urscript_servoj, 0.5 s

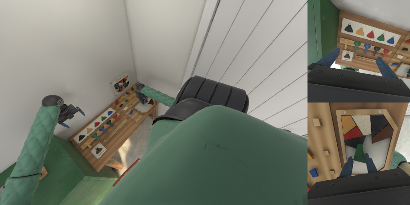R joints -4 35 1 94 35 -89 81, 584 -565 42, 0 0 -100, -98 -18 0, 35. L joints 44 15 -54 92 44 -106 55, 762 -36 263, 0 0 -100, 0 -100 0, 110. Torso joints 945. Base. Camera 104 -67 930, 34 -50 -80, -83 -57 0
servoj([-0.0667, 0.6196, 0.0115, 1.6416, 0.6195, -1.5618, 1.4180]) # right
rq_move(174) # right
servoj([0.7678, 0.2601, -0.9414, 1.5996, 0.7682, -1.8492, 0.9615]) # left
rq_move(0) # left
set_torso([0.945])
set_base([0.000, 0.000, 0.0000])

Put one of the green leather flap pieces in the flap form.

servoj([-0.1156, 0.6149, 0.0511, 1.6320, 0.6184, -1.5304, 1.4377]) # right
rq_move(177) # right
servoj([0.7685, 0.2597, -0.9416, 1.5964, 0.7683, -1.8482, 0.9599]) # left
set_base([0.000, 0.000, -0.0003])
